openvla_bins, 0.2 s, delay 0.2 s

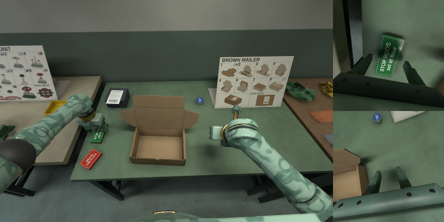R 216 93 594, 3 14 99, 100 5 -4, 40. L -362 104 748, 1 65 76, 100 2 -3, 82. Base. Camera 672, 0 -65 -76

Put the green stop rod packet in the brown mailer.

128 128 128 128 128 128 93 128 129 129 128 128 128 191 128 128 128
